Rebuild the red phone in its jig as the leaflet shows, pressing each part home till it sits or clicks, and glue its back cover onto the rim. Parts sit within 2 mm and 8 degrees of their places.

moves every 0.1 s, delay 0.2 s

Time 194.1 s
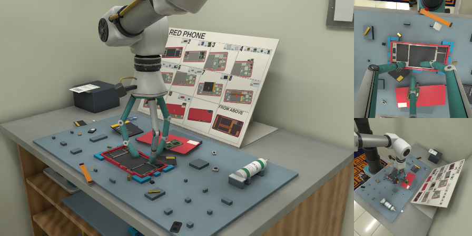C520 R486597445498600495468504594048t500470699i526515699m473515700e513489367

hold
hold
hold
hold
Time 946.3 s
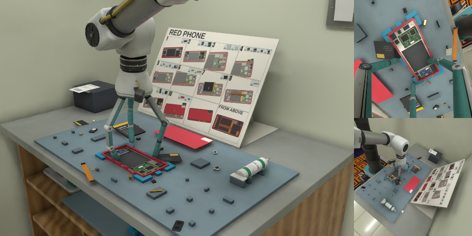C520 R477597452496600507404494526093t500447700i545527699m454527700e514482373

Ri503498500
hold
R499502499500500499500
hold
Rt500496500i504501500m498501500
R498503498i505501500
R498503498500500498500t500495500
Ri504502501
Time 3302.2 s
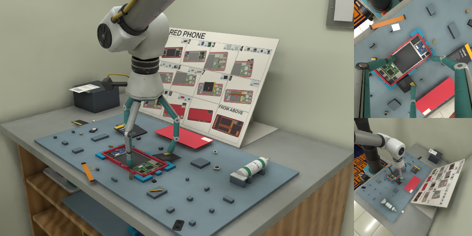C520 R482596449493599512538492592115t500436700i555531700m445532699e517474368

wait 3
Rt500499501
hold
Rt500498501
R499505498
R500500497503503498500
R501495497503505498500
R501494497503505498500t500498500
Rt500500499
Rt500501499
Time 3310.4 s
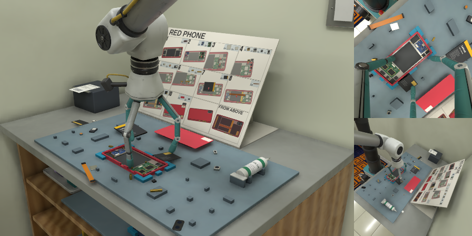C520 R483596449495599514541490591115t500436699i555531700m445532699e517475366

hold
hold
R498505499502500499500
Rt500500501
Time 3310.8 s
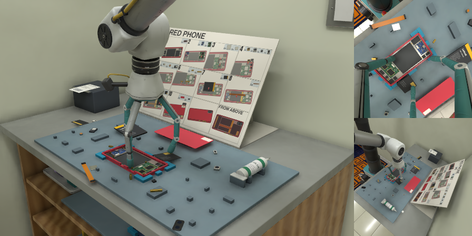C520 R482596449493599512538492592115t500436699i555531700m445532699e517475368

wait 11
R499502499502502499500
R500497498503505498500
R500494497503506498500
R500494498
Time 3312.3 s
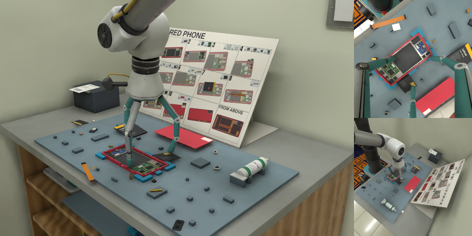C520 R482596449493599512538492592115t500436700i555531700m445532699e517475368

R499496498
Rt500500499
hold
hold
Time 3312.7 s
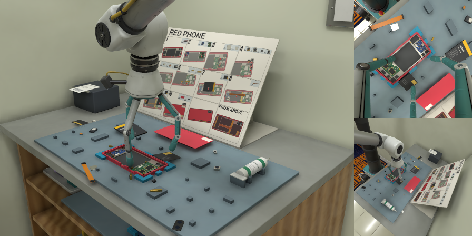C520 R483594448495599514542489590115t500436700i555531700m445532699e517475365

R498505500
R498510500
R497511501500497500500e498503509
R496508501500494501500e499498510
Re499498509
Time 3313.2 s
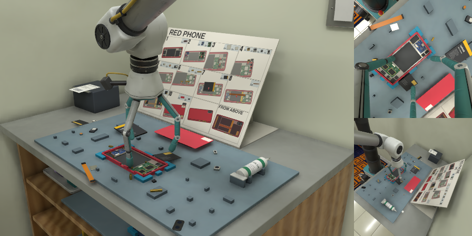C520 R483595448495599514542489590115t500436699i555531700m445532699e517476365

R498506500500497500500t500500501
hold
hold
Rt500500501
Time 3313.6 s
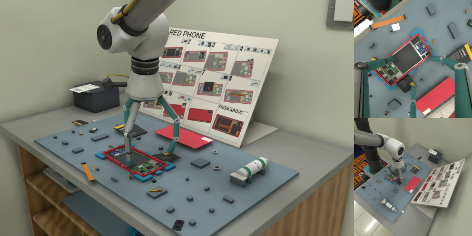C520 R482596449493599513538491592115t500436699i555531700m445532699e517474368

hold
Rt500500501
hold
Rt500500501
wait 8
R499505499
R500500498503503499500
R501495497503505498500
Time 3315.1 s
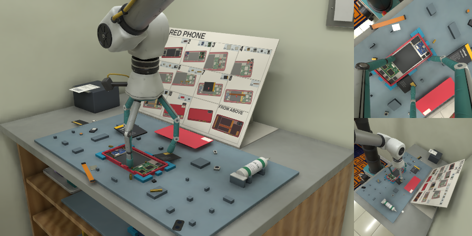C520 R482596449493599512538492592115t500436700i555531700m445532699e517474369

R501494497503506498500
hold
Rt500500499
R498499500
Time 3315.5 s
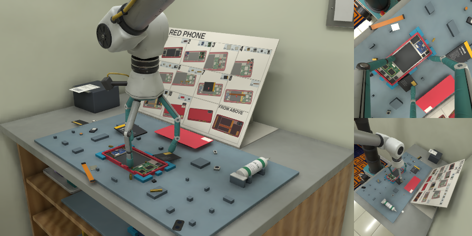C520 R483595448495599513542490590115t500436700i555531700m445532699e517474366

hold
hold
hold
R498506500
R498510500500499500500
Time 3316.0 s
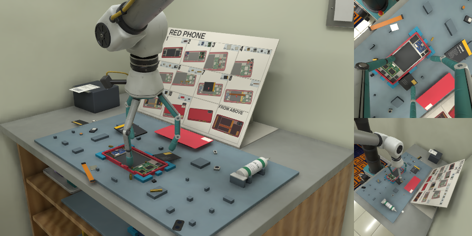C520 R483594448495599515543489590115t500436699i555531700m445532699e517474365

R497511500500496500500
R496508501500494501500
R497507501500495500500
R498506500500497500500
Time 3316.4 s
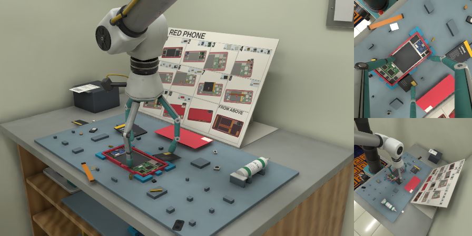C520 R483596449495599514541489591115t500436699i555531700m445532699e517475366

Rt500500501
hold
hold
Rt500500501
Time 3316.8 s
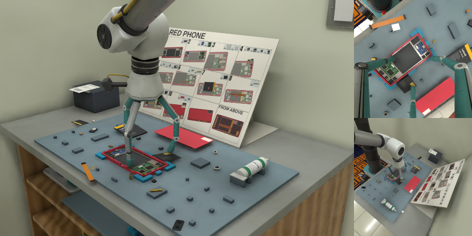C520 R482596449493599512538491592115t500436699i555531700m445532699e517474368

hold
Rt500499501
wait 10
R500500498503503498500
R501495497503505498500
R501494497503505498500
R500495498502503499500
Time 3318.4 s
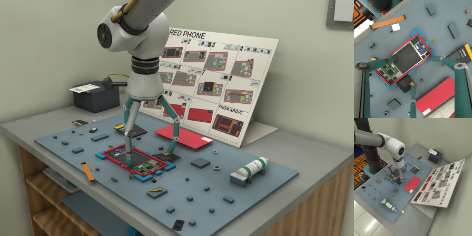C520 R482596449493599512538491592115t500436700i555531700m445532699e517474368

hold
Rt500501499
hold
hold
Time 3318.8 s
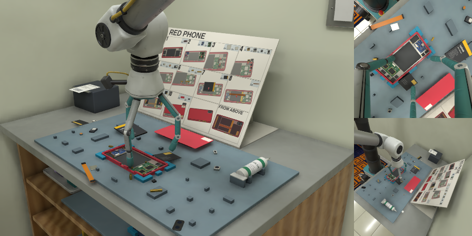C520 R483594448495599515542489590115t500435700i555531700m445532699e517474365

R498505499
R498510499
R497511500499497500500
R496508501499495500500
R496507501500495500500t500499501
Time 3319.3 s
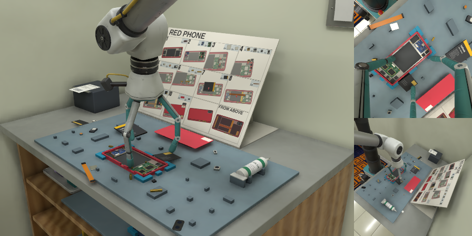C520 R483596448495599515542489590115t500436699i555531700m445532699e517475365

hold
hold
R498506499
hold
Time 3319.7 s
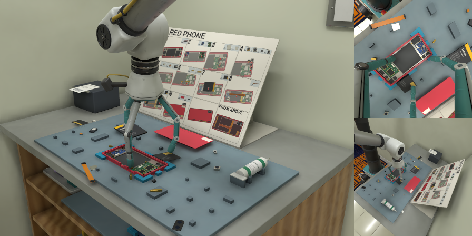C520 R482596449494599512538491592115t500436699i555531700m445532699e517475368

Rt500499501
hold
hold
Rt500499501
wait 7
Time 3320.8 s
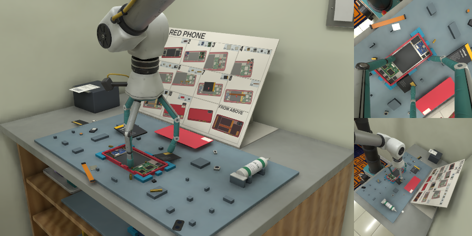C520 R482596449493599512537491592115t500436700i555531700m445532699e516475368

hold
R498505499
R499500498503503499500
R500495497503506499500
R500494497
hold
R499498499501501499500t500501499
hold
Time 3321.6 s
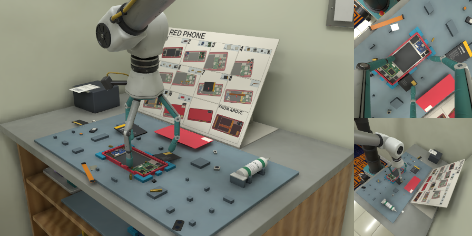C520 R483594448495599514542490590115t500435700i555531700m445532699e517475366

hold
hold
R498505500
R498510500e499502507
R497511500500497500500
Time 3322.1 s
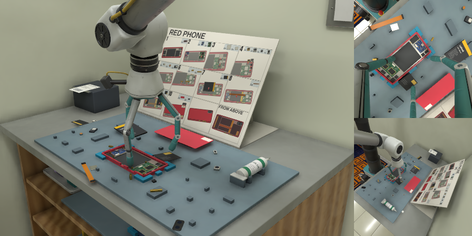C520 R483594448495599515542489590115t500436699i555531700m445532699e517475365

R496508501499494500500
hold
R498506500500497500500
Rt500499501
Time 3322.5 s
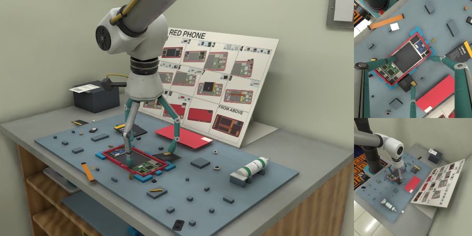C520 R482596449495599514540490591114t500436699i555531700m445532699e517475367

hold
hold
Rt500499501
hold
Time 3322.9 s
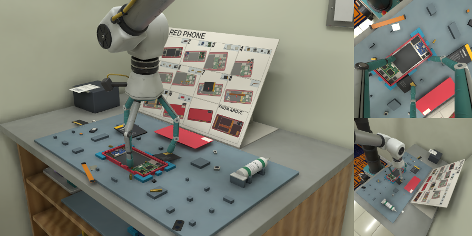C520 R482596449493599512538491592114t500436699i555531700m445532699e517474369

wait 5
Rt500498501
hold
hold
hold
hold
Rt500498500
R500500497503503499500
R501495497503505498500
R501494497503505498500
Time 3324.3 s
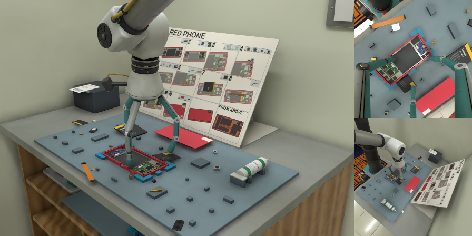C520 R482596449493599512538492592115t500436700i555531700m445532699e517474369

Rt500500499
Rt500501499
hold
Rt500501500
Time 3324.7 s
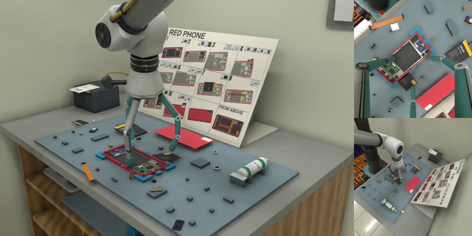C520 R483594448495599514542489590116t500435699i555531700m445532699e517474366

hold
R498503499
R498508499500501500500
R497510500500499500500
R496509501500496501500
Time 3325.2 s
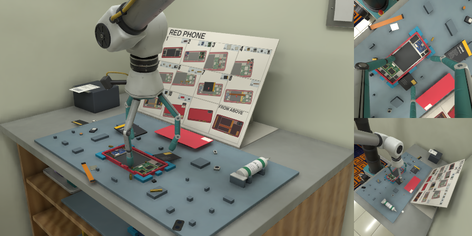C520 R483594449496599515542489590115t500436699i555531700m445532699e517474365

R496507501500494501500
Rt500500501
hold
hold
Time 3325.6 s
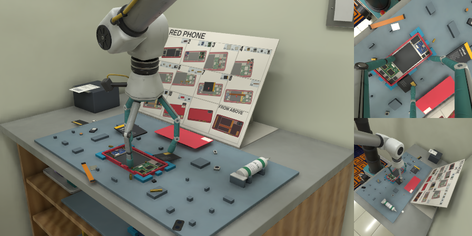C520 R482596449494599513538490592115t500436699i555531700m445532699e517475367

Rt500500501
hold
hold
R498506499502500499500
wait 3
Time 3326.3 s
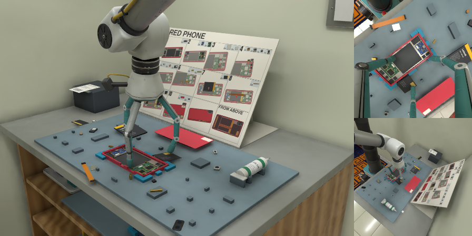C520 R482596449493599512538491592115t500436699i555531700m445532699e517474368

Rt500499501
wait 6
R499503498502502499500
R500497498503505498500
R501494498503506498500
R500494498
hold
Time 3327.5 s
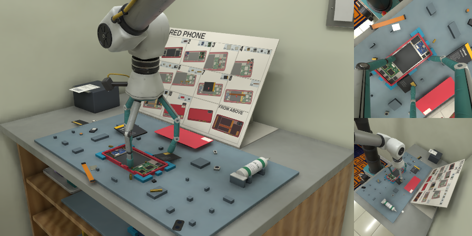C520 R482596449493599512539491592115t500436700i555531700m445532699e517474368

Rt500501499
hold
hold
R498505499
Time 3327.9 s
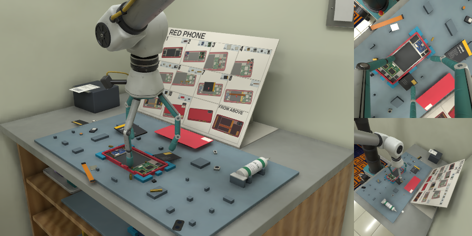C520 R483594448495599514542489590115t500436700i555531700m445532699e517475365

R498510499
R497511500500497500500
R496508501499494500500e499499511
R496507501
R497506501500497500500t500499501
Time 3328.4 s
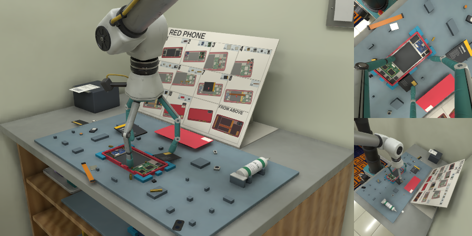C520 R483596448495599514542489590115t500436699i555531700m445532699e517476366

hold
hold
hold
Rt500499501
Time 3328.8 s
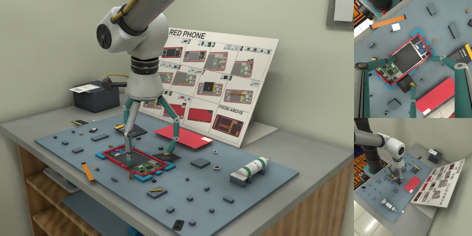C520 R482596449493599512537491592115t500436699i555531700m445532699e517474368

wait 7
Rt500499501
hold
hold
hold
R499505498
R500500498503503499500
R501495497503506498500
R501494497503506498500t500498500
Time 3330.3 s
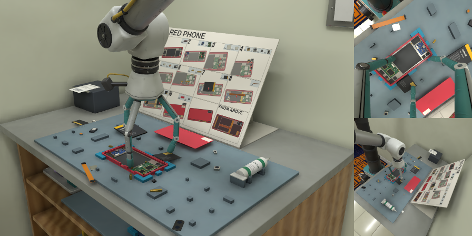C520 R482596449493599511537492592115t500436700i555531700m445532699e517474369

Rt500499499
Rt500501499
hold
hold
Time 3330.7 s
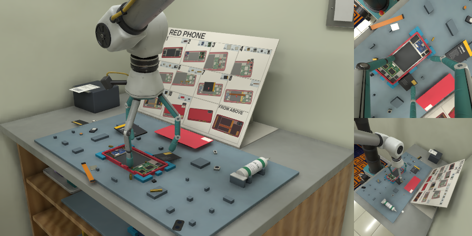C520 R483594448495599514542489590116t500435700i555531700m445532699e517474366

hold
R498505500
R498510500500499500500
R497511501500497500500
R496508501500494501500
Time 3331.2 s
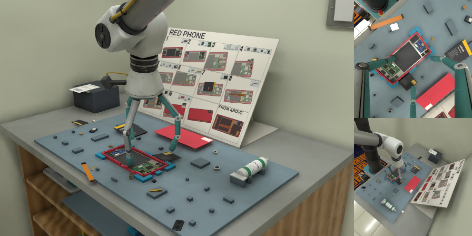C520 R483595448496599515542489590115t500436699i555531700m445532699e517474365

R496507501
hold
hold
Rt500500501
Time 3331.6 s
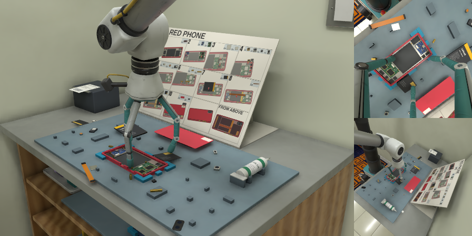C520 R482596449493599513538490592115t500436699i555531700m445532699e517475367

hold
R498506499502500499500
hold
hold
Rt500499501
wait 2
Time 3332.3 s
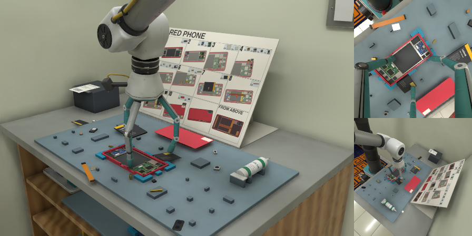C520 R482596449493599512537491592115t500436699i555531700m445532699e517474368

Rt500499501
hold
hold
Rt500499501
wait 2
R498505498
R499500498503503499500
R501495497503506498500
R501494497
hold
Rt500500499
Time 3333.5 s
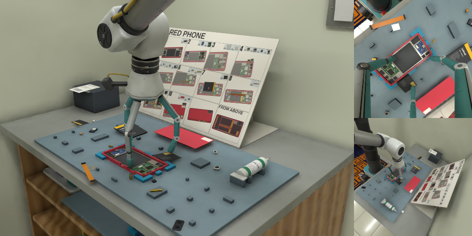C520 R483595449494599513539491591115t500436700i555531700m445532699e517475367

Rt500501499
hold
hold
R498505500
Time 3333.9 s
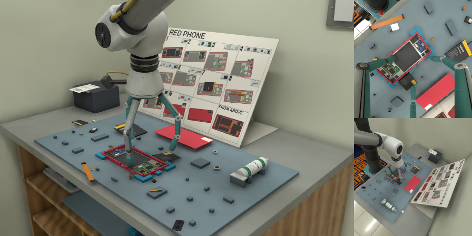C520 R483594448495599515542489590115t500436700i555531700m445532699e517475365

R498510500
R497511501500498500500e498503509
R496508501499495501500
R496507501500495501500
hold
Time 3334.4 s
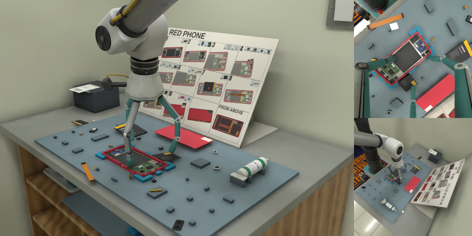C520 R483596449495599514542489590115t500436699i555531700m445532699e517475366

hold
hold
R498506499502500499500t500499501
hold
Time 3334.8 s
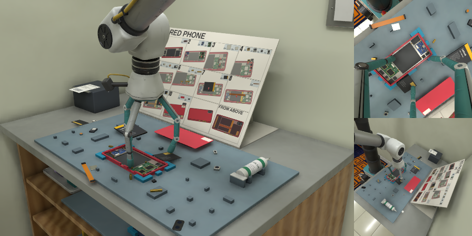C520 R482596449493599512538491592115t500436699i555531700m445532699e517474368

hold
hold
Rt500499501
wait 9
Rt500498501
hold
hold
hold
hold
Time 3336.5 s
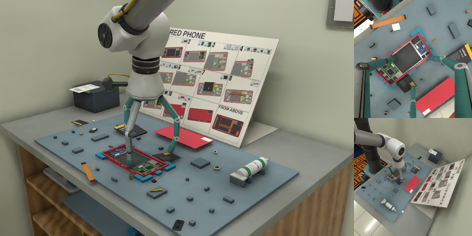C520 R482596449493599512537492592115t500436700i555531700m445532699e517474369

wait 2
R497501498
R497496498502500499500
R497489499500500498500t500498500
R498481500497500497500
R498472502493500495500t500501499
R497468503491500495500e500477522
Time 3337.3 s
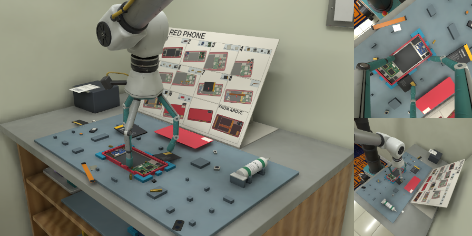C520 R482594449494599512537491592116t500434700i555531700m445532699e517474368

R497471502491500496500
R497479501493500497500
R497489499
R498495499
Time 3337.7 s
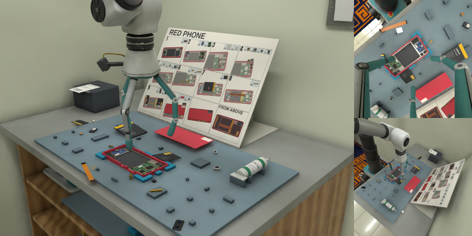C520 R482584449499600503537498593115t500436699i555531700m445532699e517467373

R499499499499500499500
R499500500
hold
hold
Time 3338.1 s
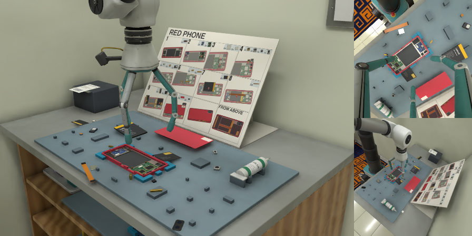C520 R482582449500600500537500593115t500436699i555531700m445532699e517465375

hold
Rt500499500i502501500m498501500
Rt500491501i509505501m491505501
Rt500479502i518511502m482510502
Rt500474500i523514500m477513500
Rt500480499i517510499m482510499
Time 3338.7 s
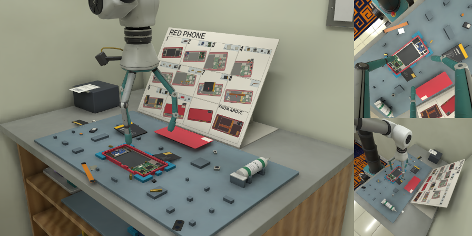C520 R482582449500600500537500593122t500432700i559533700m442534700e517465375

hold
hold
hold
hold
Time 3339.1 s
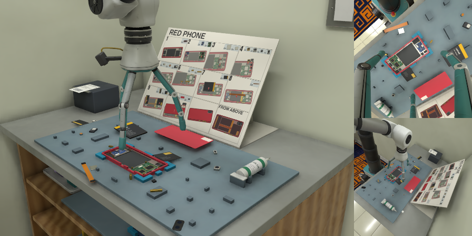C520 R482582449500600500537500593175t500404700i583548700m416548700e517465375

R497501505501496501500t500506500i496498500m505497500
R494503512501490501500t500511500i491495500m510494500
R490505524502480502500t500511500i491495500m510494500
R487507534504471502500t500510499i491495499m509494499
R485508542505465502500t500510499i491495499m510494499e489502536
R484508545506463502500t500511500i491495500m510494500
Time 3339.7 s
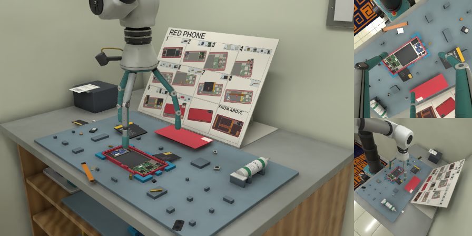C520 R481583452499600501528499596158t500415700i574543700m426543700e516466378

R483508546506462502500t500513500i490494500m511494500
R483508546507462502500t500513500i490494500m512494500
R483508545508462501500t500512500i490494500m511494500
R484508543508464500500t500512500i490494500m511494500e484506531
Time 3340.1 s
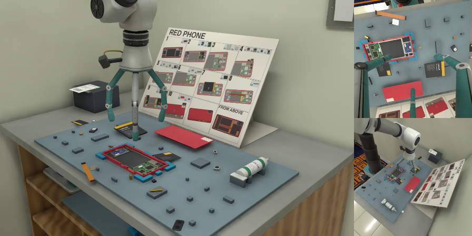C520 R476585467495600506487494599129t500430700i562536700m439535699e512466390

R485507539508468500500t500512500i490494500m511493500
R488506533506473500500t500512500i490494500m511494500
R491504524505480500500t500505500i490494500m505497500
R493503515504486499500t500505500i496498500m503498500
